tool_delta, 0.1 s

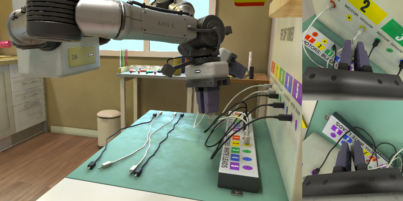R 137 163 651, 9 99 -15, -54 17 82, 10. L 277 108 889, 87 48 11, 20 -14 -97, 10. Base. Camera 323, 0 22 98, 100 -1 0

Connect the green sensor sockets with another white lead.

R476484503496484512490 L490543495480498507490 B500500500
